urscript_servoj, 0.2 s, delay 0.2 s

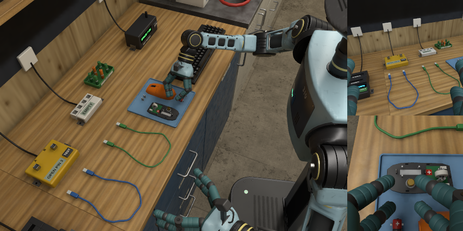R joints 20 41 -16 103 77 -79 40, 503 -183 71, 23 62 -75, 95 -30 4, 22, tips 19 -19 131, 19 19 131, -19 19 131, -19 -20 131. L joints -4 22 53 139 -90 83 -120, 408 335 318, 84 -51 -18, -53 -84 -9, 112, tips 19 66 131, 19 -66 131, -19 -66 131, -19 66 131. Torso joints 682. Base. Camera 361 608 960, 12 -61 -78, -99 -14 -4
servoj([0.3541, 0.7163, -0.2843, 1.7904, 1.3377, -1.3818, 0.6988]) # right
rq_move(205) # right
set_thumb([0.019, -0.019, 0.131]) # right
set_index([0.019, 0.019, 0.131]) # right
set_middle([-0.019, 0.019, 0.131]) # right
set_ring([-0.019, -0.020, 0.131]) # right
servoj([-0.0697, 0.3917, 0.9337, 2.4195, -1.5788, 1.4447, -2.0940]) # left
rq_move(0) # left
set_thumb([0.019, 0.066, 0.131]) # left
set_index([0.019, -0.066, 0.131]) # left
set_middle([-0.019, -0.066, 0.131]) # left
set_ring([-0.019, 0.066, 0.131]) # left
set_torso([0.682])
set_base([0.000, 0.000, 0.0000])

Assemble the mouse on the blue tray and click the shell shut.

servoj([0.1859, 0.8027, -0.1735, 1.8508, 1.3924, -1.3276, 0.6114]) # right
servoj([-0.0691, 0.3929, 0.9306, 2.4181, -1.5819, 1.4433, -2.0936]) # left
set_base([0.000, 0.000, 0.0002])
